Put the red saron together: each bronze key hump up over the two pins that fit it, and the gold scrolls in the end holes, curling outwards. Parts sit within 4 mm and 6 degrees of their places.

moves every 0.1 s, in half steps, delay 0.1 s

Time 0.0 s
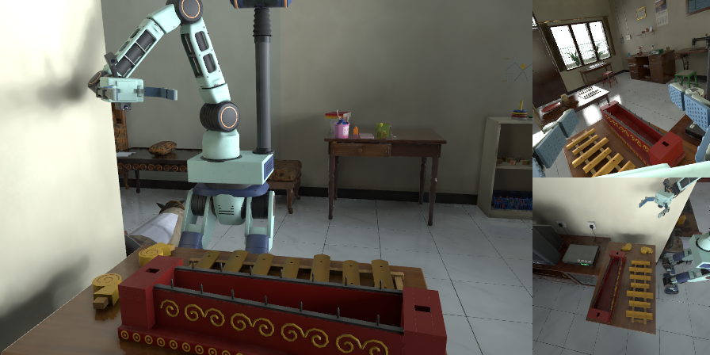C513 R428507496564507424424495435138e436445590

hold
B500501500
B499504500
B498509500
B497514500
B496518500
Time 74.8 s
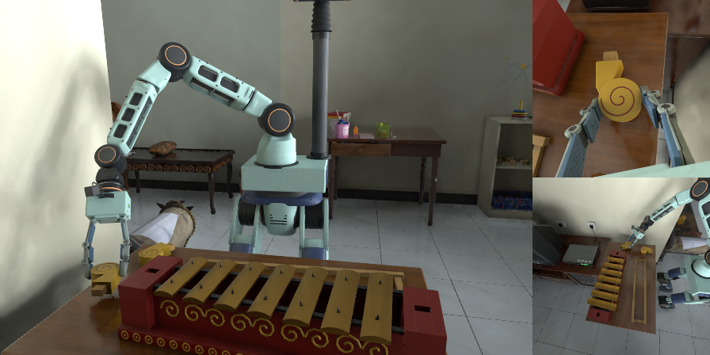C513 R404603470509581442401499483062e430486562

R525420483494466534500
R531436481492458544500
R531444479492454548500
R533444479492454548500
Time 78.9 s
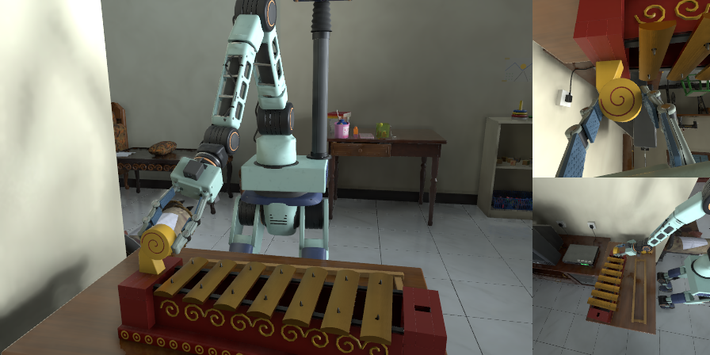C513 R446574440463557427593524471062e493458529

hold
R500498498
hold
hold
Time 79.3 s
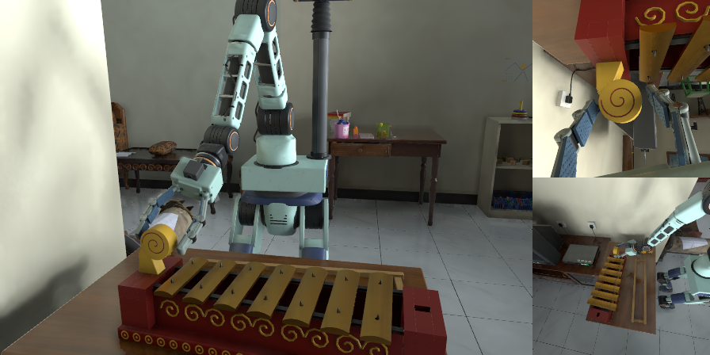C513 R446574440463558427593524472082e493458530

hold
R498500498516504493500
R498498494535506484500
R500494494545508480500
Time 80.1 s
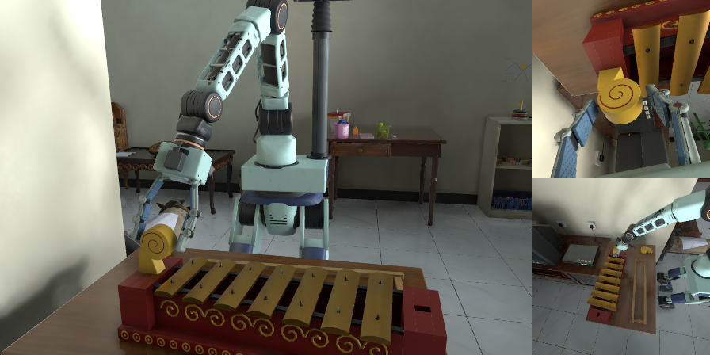C513 R445573438474589463595516472082e500459527

R498502496551510478500
R498500498543508480500
R498500498533506485500
R498500500520504491500
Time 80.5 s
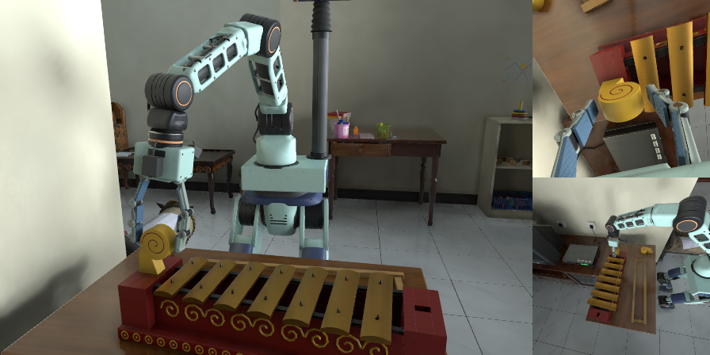C513 R444572437487599498595511471082e495473513

hold
hold
hold
R502500500498500500465
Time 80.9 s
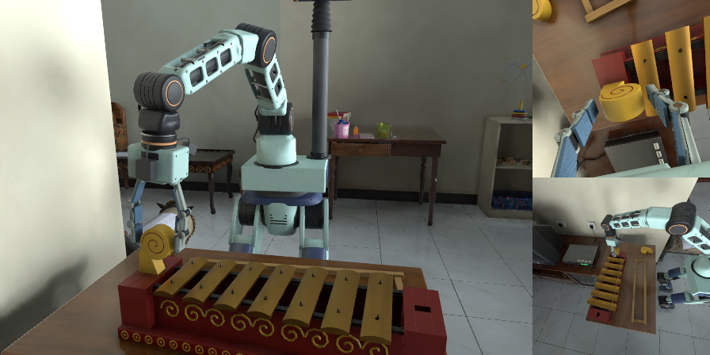C513 R444573437490599503595511470082e492479509

R504500500
hold
hold
hold
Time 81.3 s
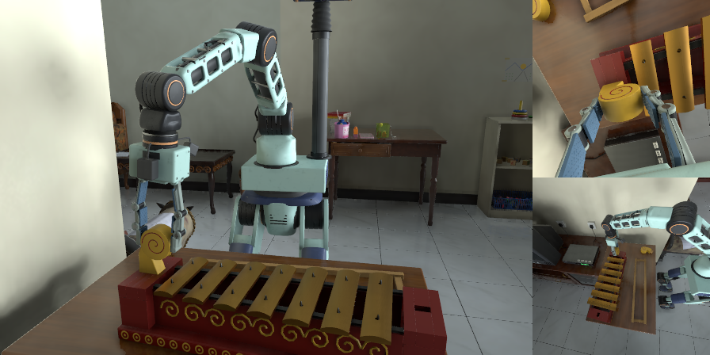C513 R445572437490599503595511470062e492479509

hold
hold
R500480502
R500460502500502500500
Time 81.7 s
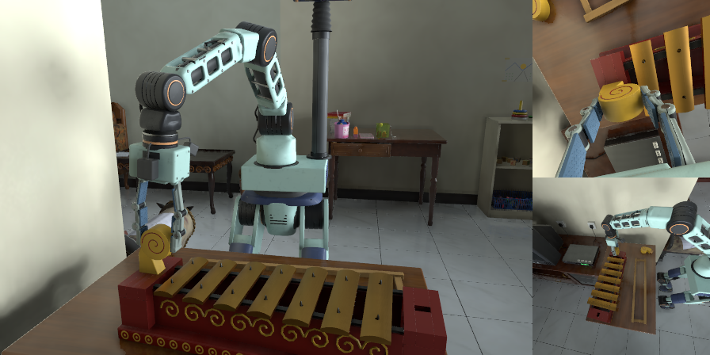C513 R445572437490599503595510470062e492479509

R498452502500514500500
R496460502498530498500
R494476500496554498500
R490492500494574496500
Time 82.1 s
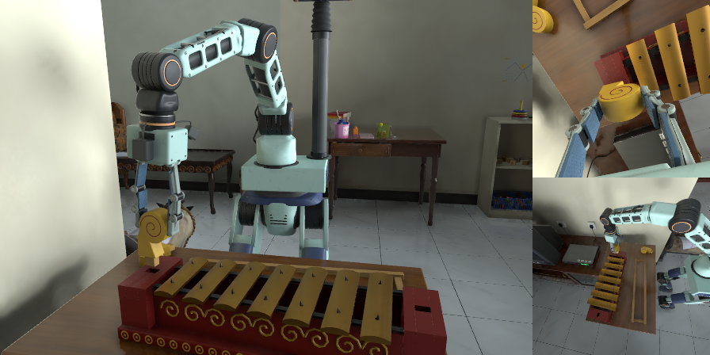C513 R444563438491600503589509455062e492476511

R490502500494584496500
R488502503494586496500
R490500502496586498500
R490500502496586498500
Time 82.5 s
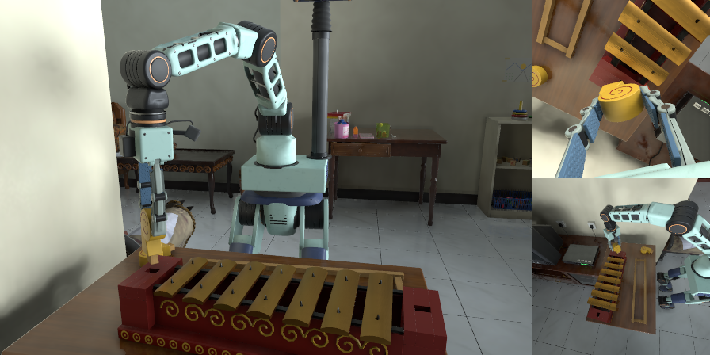C513 R442563438495600502545504411062e492478509

R490500502496586498500
R490500504498588496500
R490500502498586496500
R488500503498586496500
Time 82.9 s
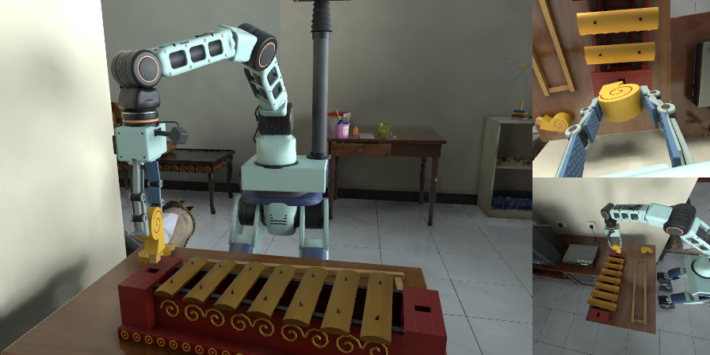C513 R440563439499600502481501402062e491480508

R490498502500586496500
R490500502502586496500
R490502502502586496500
R490500502502586496500
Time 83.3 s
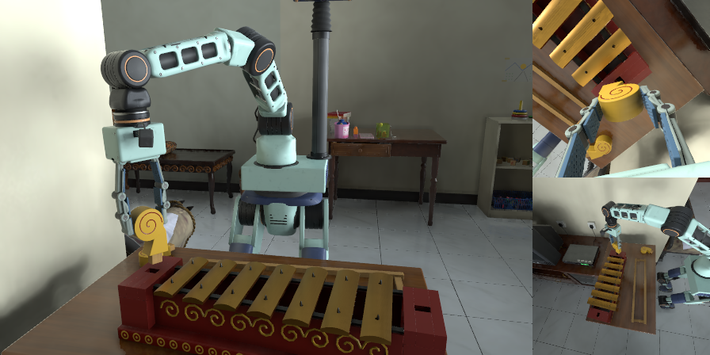C513 R438563439503600501426503433062e490483507

R488498503504586496500
R490500502504586494500
R490502502504580494500e498516492
R492500502504568496500
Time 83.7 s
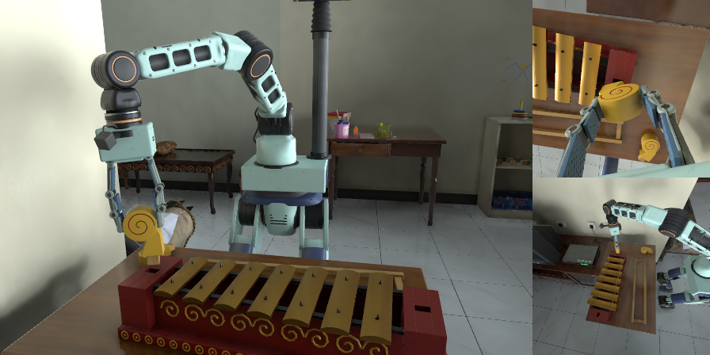C513 R435563440507600499401507492062e489485505

R496500500504554498500
R496498502502542498500
R498498502502522498500
hold
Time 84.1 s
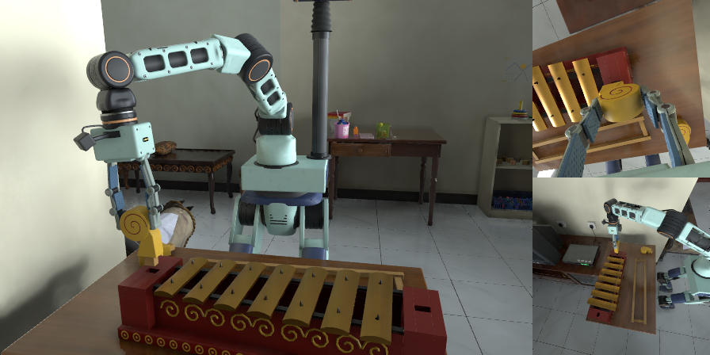C513 R434563440509600498405509529062e489487504

R500500500500500500500
R500500500
R500502500
R502510500500500502500
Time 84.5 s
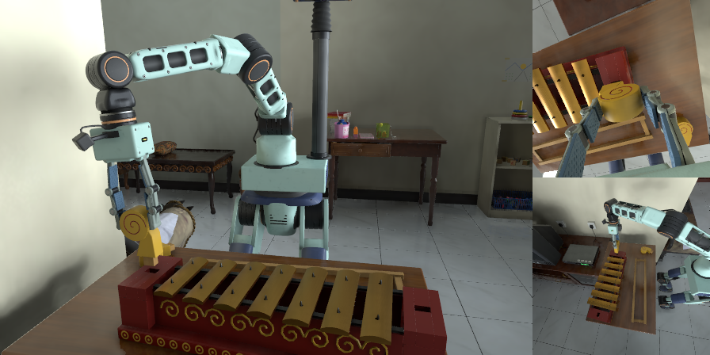C513 R434563440509600498405509530062e489487504

R504522502
R504526502500500502500
R500526500
R500528500
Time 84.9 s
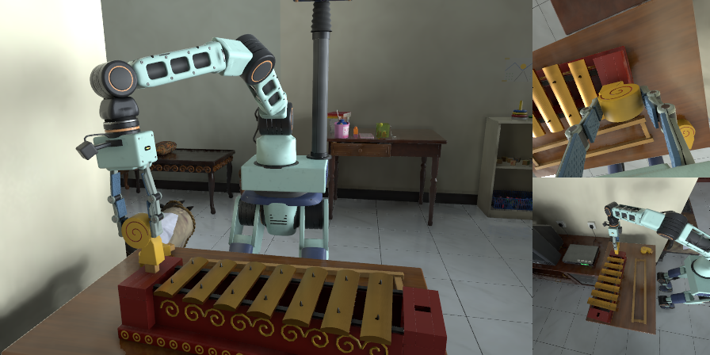C513 R435568440508600498405508530062e490488504

R500530500
R500520500
hold
hold
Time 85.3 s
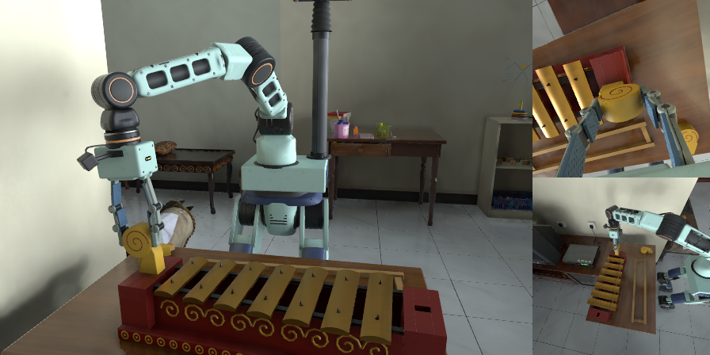C513 R435572440508600498405508530062e490489503

R500504500500500500520
hold
hold
hold
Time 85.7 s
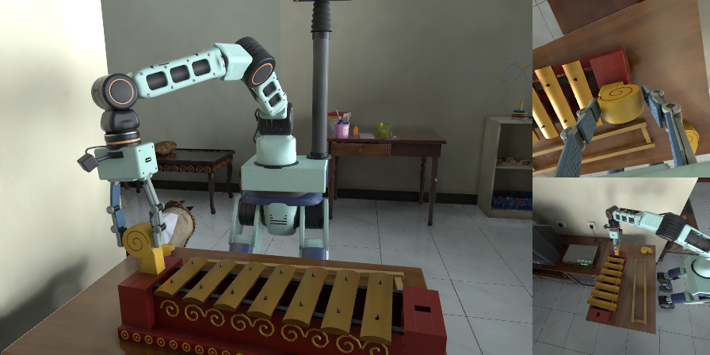C513 R435573440508600498405508530077e490489503

hold
hold
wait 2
R498470500500500500504
R496440502
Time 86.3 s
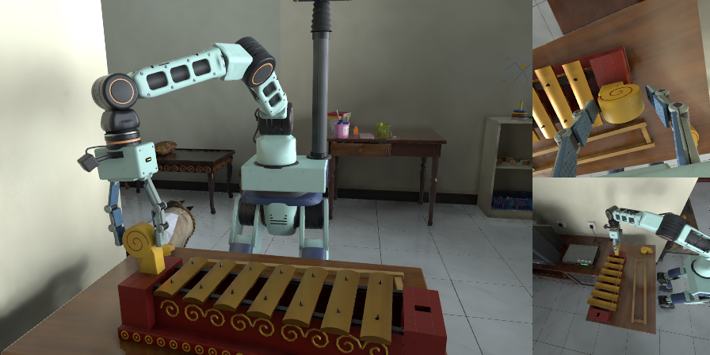C513 R435572440508600498405508530082e490489503

R491430516
R486446535502502502500
R483482563504504502500
R480516585504504502500
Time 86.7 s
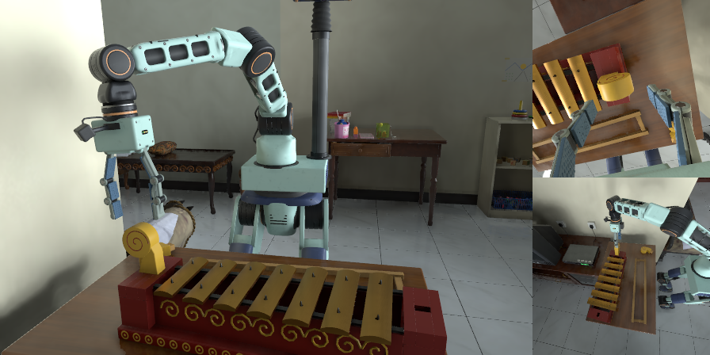C513 R432560445507600498405507531086e490483506

R478536593504506502500
R478540593504506502500e519474515
R480544591506506502500
R480548589506504502500
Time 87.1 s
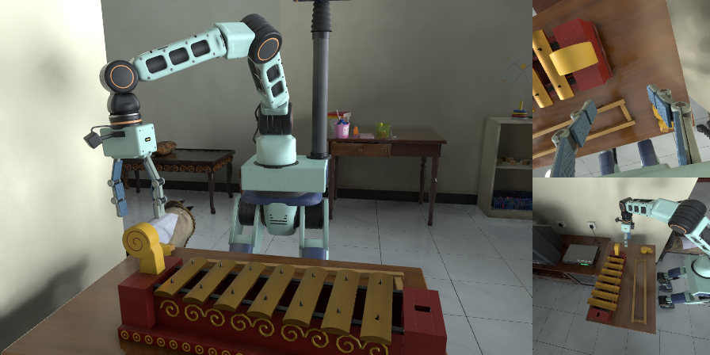C513 R428567466506600501407506535086e495475511

R480554589504504504500
R480556587504506504500
R482558583504506502500
R481562579504504502500
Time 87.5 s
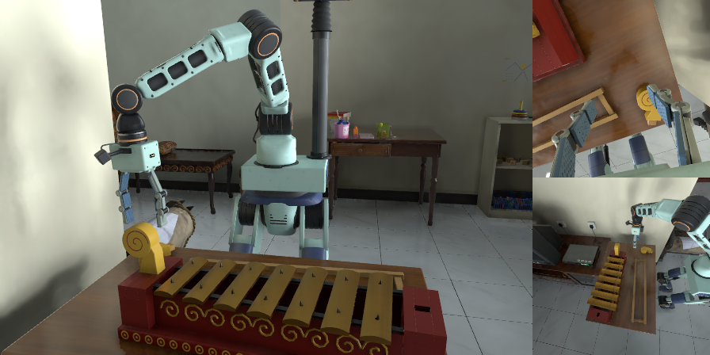C513 R424579485504600503408503539086e495473513

R483564577504504502500
R483562573504504502500
R485552561504504502500
R490540546504504502500
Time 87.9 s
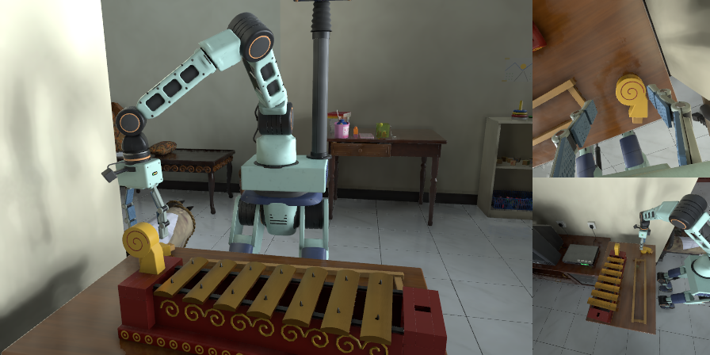C513 R420593501504600505409501542086e490474513

R495520524
hold
hold
hold
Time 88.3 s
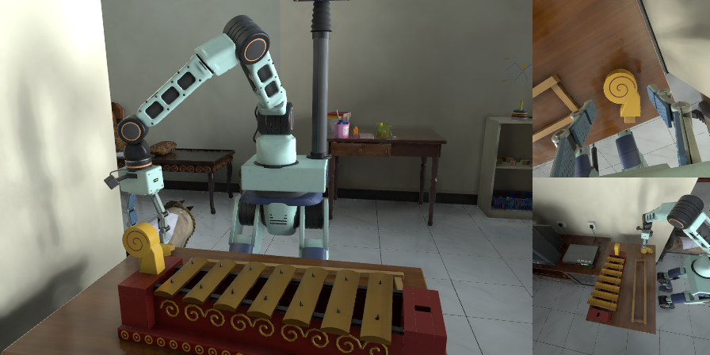C513 R419597506503600507410500543086e487476512

R500500500
R500504500
R500524500
R500544500500502500500
R502552500
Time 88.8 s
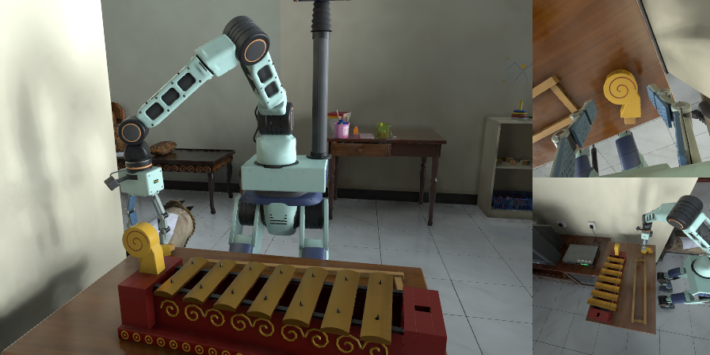C513 R419599506503600507410500543086e487477511

R500548500
R500542500
R500538500
R502522500
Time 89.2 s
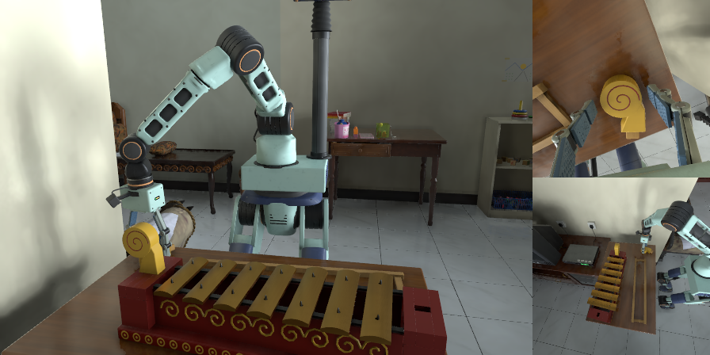C513 R419609505503600507410500544086e483483508

hold
R500500500
hold
R500500500498500500461
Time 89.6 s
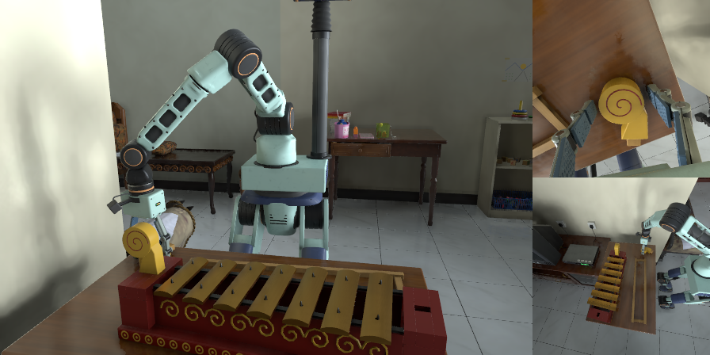C513 R419612506503600507410500544086e482484508

hold
hold
hold
hold
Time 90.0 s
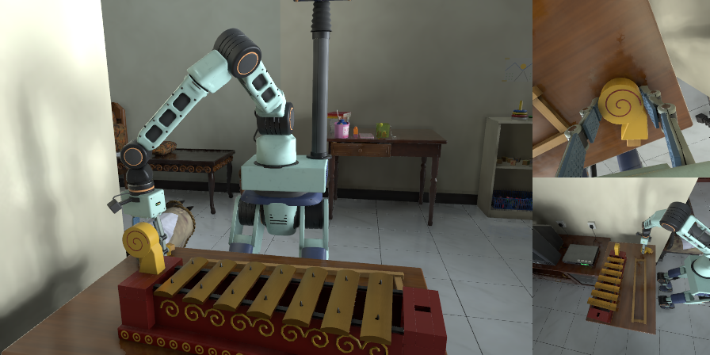C513 R419612506503600506410500544062e482484508

hold
hold
hold
R500468500
R502434498
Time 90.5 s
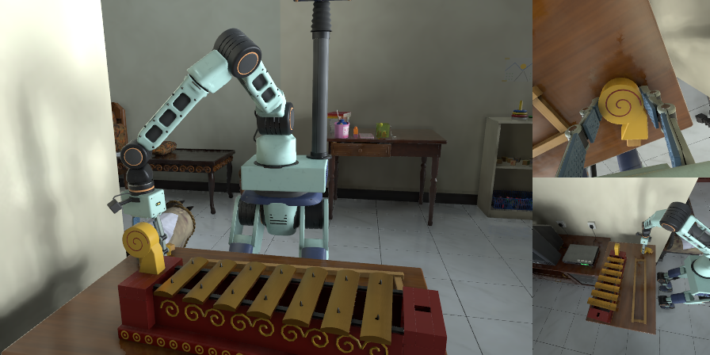C513 R419612506503600506410500544062e482484508

R515418487496500502500
R533420477492498504500
R556434459486496507500e566440537
R574448449480494507500e568440545
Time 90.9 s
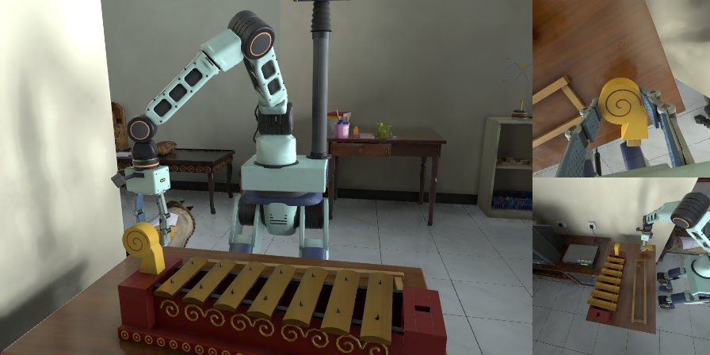C513 R424595502500600501410500543062e490473514

R582458442476494507500e564442553
R582460442476494507500e557446560
R581460440478494509500e551450564
R583460440478494509500e543454564
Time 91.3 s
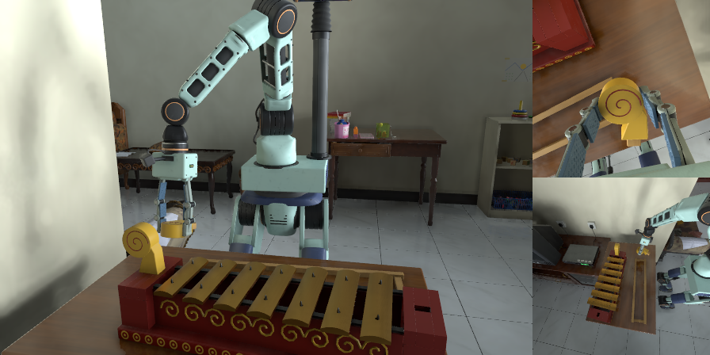C513 R442586489494598484408501538062e505460525

R585462440476494507500e537458564
R583464440476494507500
R583464440474494509500
R583464440474494509500
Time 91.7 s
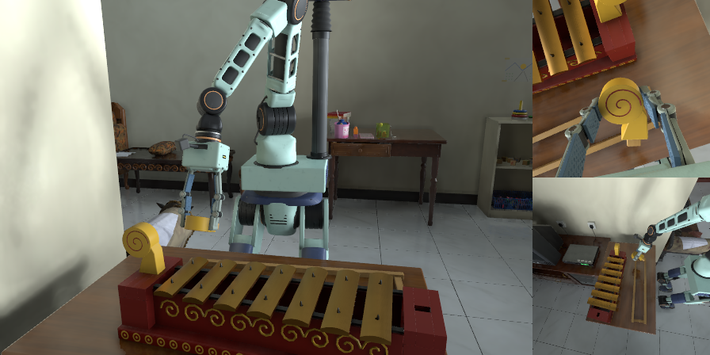C513 R460578476489593466406501534062e513451539

R585466440476494509500
R582470442478494509500
R562478455482494507500
R541486472488496505500
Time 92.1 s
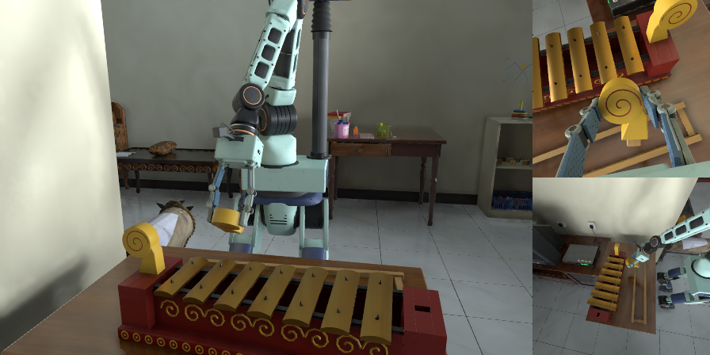C513 R478571463484585450405499530062e516447549

R529490479492498502500
R529492481492498502500e462496508
R529490481492498502500e454496508
R531486477490498504500e472498503
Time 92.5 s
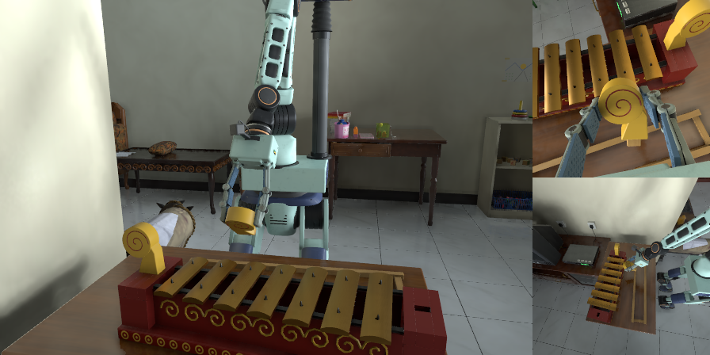C513 R484569458481581445404498529062e512445552

R560482459484496507500
R582480444478494511500
R589478438474494511500
R591480438474494511500
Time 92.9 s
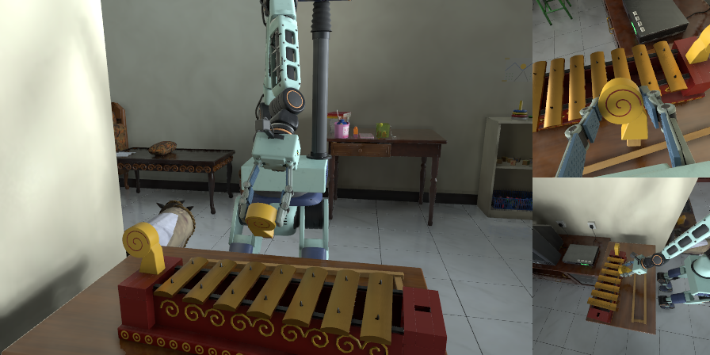C513 R498566449478572434404495527062e509446550

R591480438474496511500
R589484440477496513500
R587488438477496513500
R587490438475496513500
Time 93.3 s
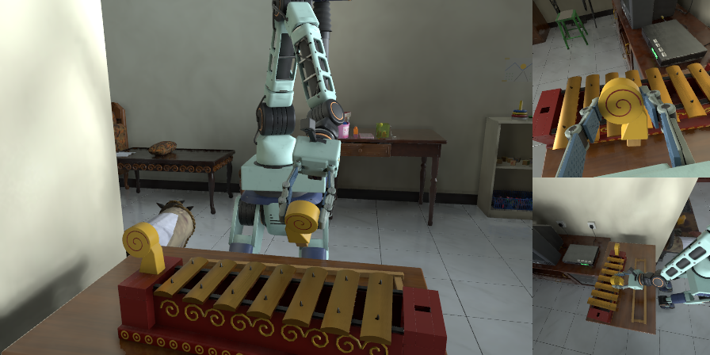C513 R517562435474557422404490525062e517451540

R589492440475496513500
R589492440477496513500e566554451
R589496440477496513500
R587496440475496513500
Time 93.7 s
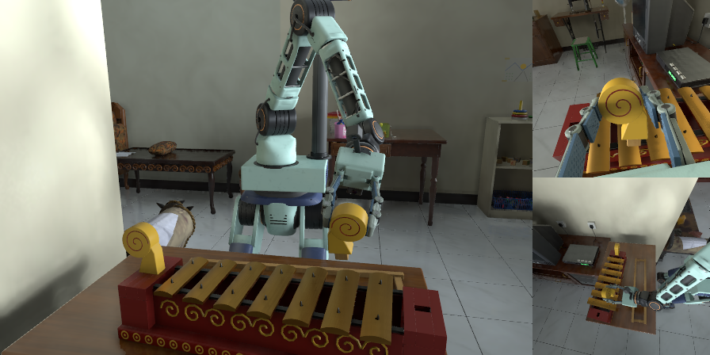C513 R537560421471539413404485525062e529461529

R587498438475498515500
R587498438477498515500
R585500440477496513500
R576504445479496513500
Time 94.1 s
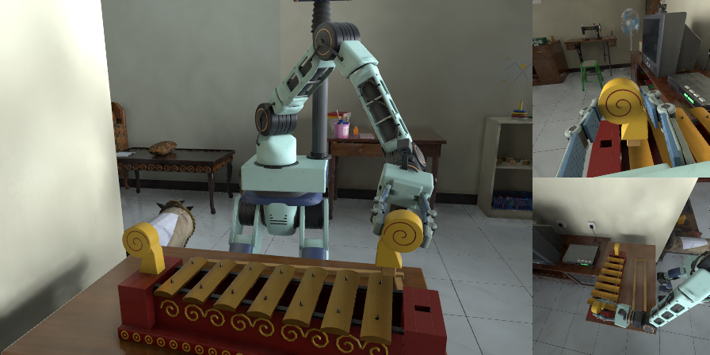C513 R556559408468519407406479528062e543477519

R552522462484498509500
R527534481492498504500
R510524492496498502500
hold
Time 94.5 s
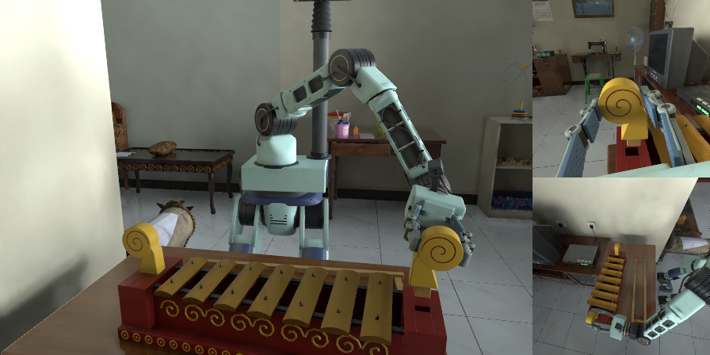C513 R566564401469508405407477529062e553493514

R498500500
hold
hold
R500502500500500502500
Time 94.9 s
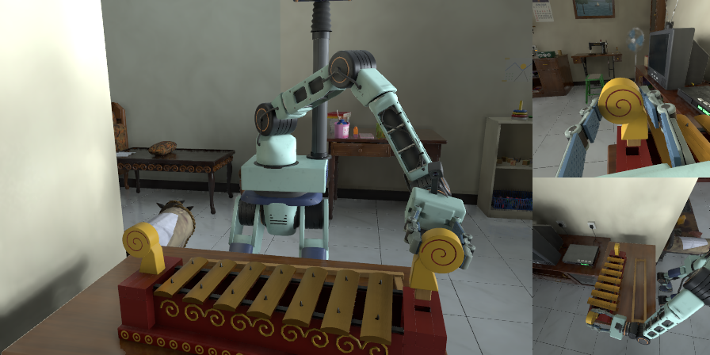C513 R566565400469508405407477529062e553494513

R502512500
R504522502
R502524502
R502522502
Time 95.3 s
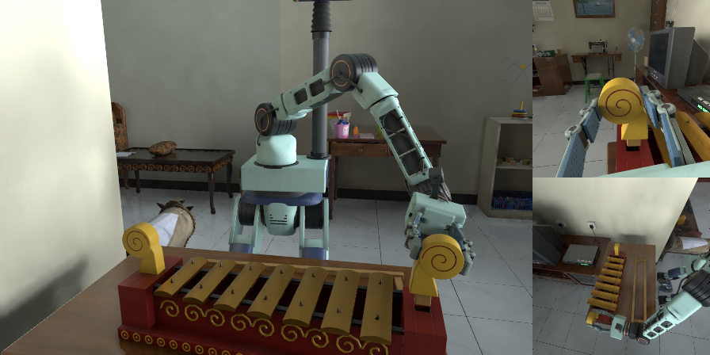C513 R567568401469508405407476529062e554496513

R500520500
R500522500
R500526500
R500526500
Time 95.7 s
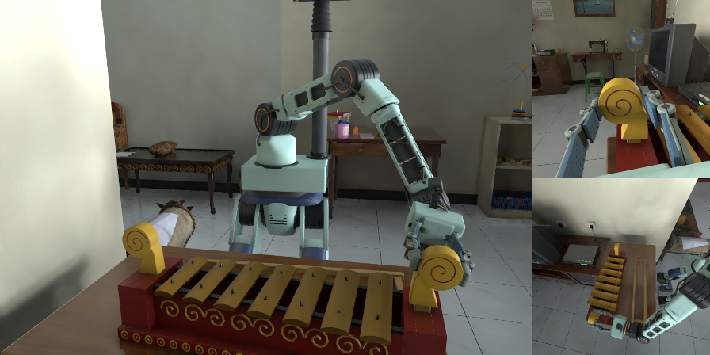C513 R567573401469508405407476529062e554500512

R500516500
hold
hold
R500504500500500500520
hold
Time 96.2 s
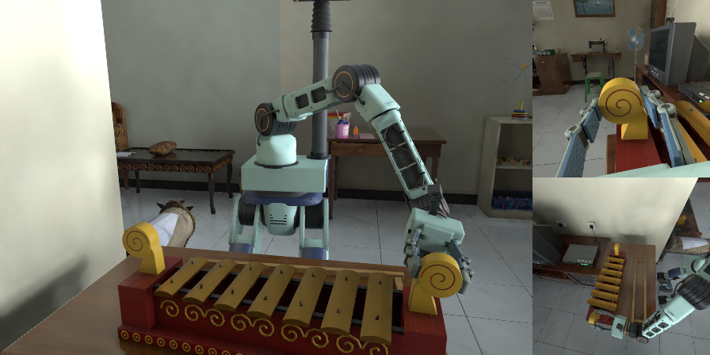C513 R567575401469507405407476529062e555502511

hold
hold
hold
hold
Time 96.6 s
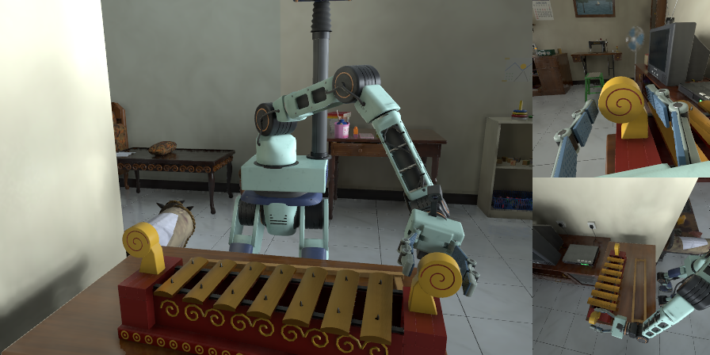C513 R567576401469507405407476529082e555503511

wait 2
R509498530
R519494561
R526484581e524462535
R524478585
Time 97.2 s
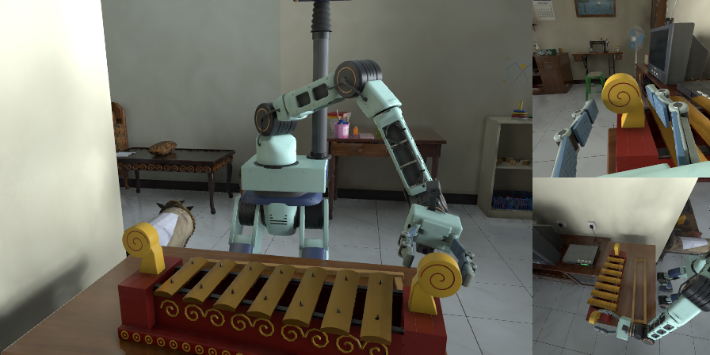C513 R570575409469507405407476528082e557500513

R524468589
R520460583
R515460569
R510468550
